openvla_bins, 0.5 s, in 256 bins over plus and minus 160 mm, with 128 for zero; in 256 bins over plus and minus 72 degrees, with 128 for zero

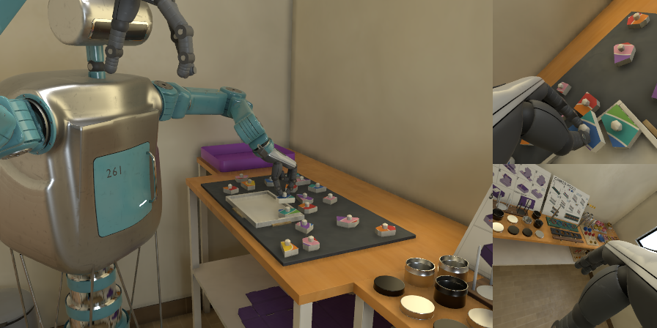R -125 -125 544, 0 96 26, 91 11 -40, 96, tips 15 -12 123, 21 106 124, 4 106 125. L 112 81 1285, 1 97 26, -91 11 -39, 1, tips 16 -36 124, 16 -59 125, 7 -45 63. Base. Camera 496, 0 -97 -26

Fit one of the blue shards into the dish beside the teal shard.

128 128 128 128 128 128 255 128 128 128 128 128 128 128 128 128 127 136 131 128 127 128 0 128 128 128 128 128 128 128 128 128 128 128 128
